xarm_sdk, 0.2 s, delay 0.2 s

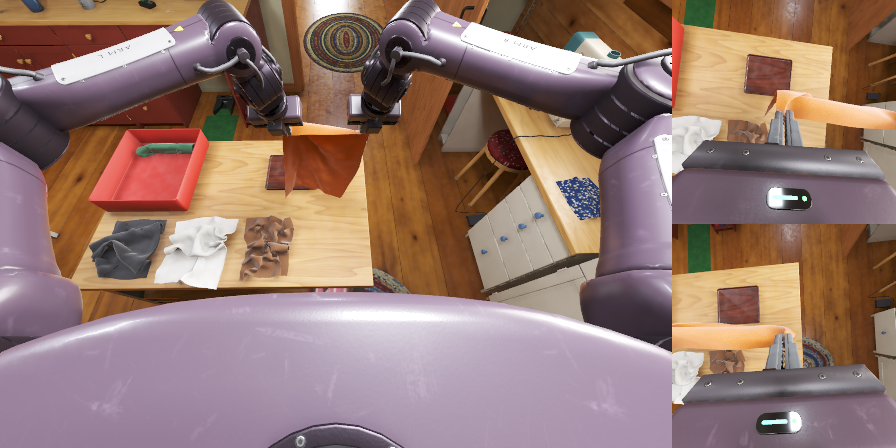R 607 -75 399, 46 7 -88, 5 -100 -5, 2. L 600 128 399, 47 -3 -88, 3 -100 4, 3. Base. Head 0 63. Camera 97 1 837, 46 0 -89, 0 -100 0
right.set_servo_cartesian([607.3, -75.0, 398.9, -176.8, -27.7, 1.3])
right.set_gripper_position(16)
left.set_servo_cartesian([600.4, 128.3, 399.4, 177.1, -28.0, 2.8])
left.set_gripper_position(20)
base.move(0.0, 0.0, 0.0)
head.move(0.0, 63.0)

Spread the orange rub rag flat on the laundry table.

right.set_servo_cartesian([626.4, -78.1, 393.8, -177.0, -29.8, 0.9])
right.set_gripper_position(23)
left.set_servo_cartesian([619.5, 125.8, 394.1, 177.0, -29.9, 2.9])
left.set_gripper_position(29)
base.move(0.0, -0.1, 0.0)
